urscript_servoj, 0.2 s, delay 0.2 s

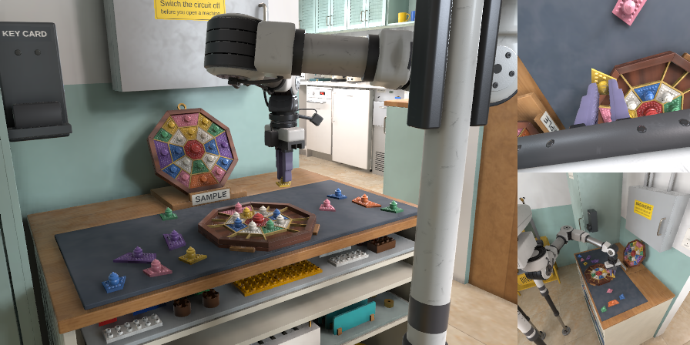R joints -75 97 99 113 87 78 42, 671 147 94, 1 0 -100, -98 -18 -1, 15. Torso joints 647. Base. Camera -309 513 365, 93 -29 -24, -30 -95 -3
servoj([-1.3015, 1.6945, 1.7330, 1.9768, 1.5222, 1.3685, 0.7255])
rq_move(219)
set_torso([0.647])
set_base([0.000, 0.000, 0.0000])

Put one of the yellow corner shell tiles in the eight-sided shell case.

servoj([-1.4740, 1.7043, 1.7624, 1.8925, 1.5050, 1.3425, 0.3049])
rq_move(254)
set_base([0.000, 0.000, 0.0001])
